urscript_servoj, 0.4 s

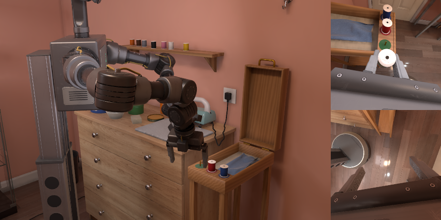R joints 90 71 -100 116 -66 1 71, 442 -395 1007, 13 25 -96, 89 -45 0, 110. L joints 77 22 -119 106 -11 -32 -89, 504 -12 911, 38 -60 -71, -85 -53 0, 32. Torso joints 838. Base. Camera 288 -1469 1519, 7 96 -29, 100 -8 -2
servoj([1.5723, 1.2412, -1.7407, 2.0307, -1.1462, 0.0160, 1.2461]) # right
rq_move(0) # right
servoj([1.3383, 0.3760, -2.0748, 1.8493, -0.1948, -0.5531, -1.5466]) # left
rq_move(180) # left
set_torso([0.838])
set_base([0.000, 0.000, 0.0000])

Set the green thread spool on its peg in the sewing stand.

servoj([1.5718, 1.2419, -1.7409, 2.0277, -1.1455, 0.0179, 1.2430]) # right
servoj([1.3317, 0.3244, -2.0559, 1.7816, -0.2188, -0.5305, -1.5249]) # left
rq_move(200) # left
set_base([0.000, 0.000, -0.0002])
